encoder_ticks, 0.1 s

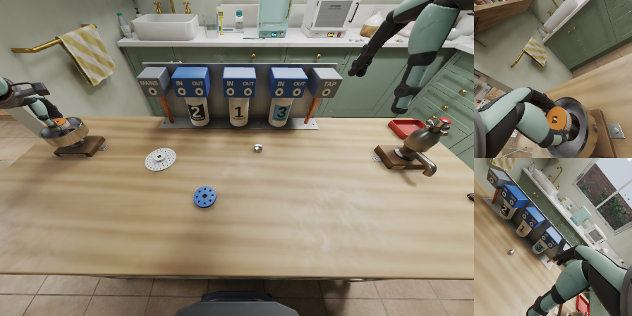R joints 128 82 -57 121 -125 125 -154, 441 -184 1127, 0 0 -100, 100 0 0, 81, tips 13 -10 103, 18 89 104, 3 90 105. L joints 64 91 -34 88 93 -91 77, 599 512 942, 1 1 -100, -83 -55 -1, 36, tips 13 -14 104, 18 -63 105, 4 -64 105. Torso joints 126. Camera 232 0 1224, 64 0 -77, 0 -100 0
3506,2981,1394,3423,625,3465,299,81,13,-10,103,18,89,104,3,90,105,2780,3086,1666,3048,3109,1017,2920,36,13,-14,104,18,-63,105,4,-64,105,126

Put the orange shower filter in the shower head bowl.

3508,2979,1393,3420,624,3467,298,81,13,-10,103,18,89,104,3,90,105,2768,3083,1662,3051,3102,1030,2920,22,15,-41,97,17,-44,100,3,-54,103,125
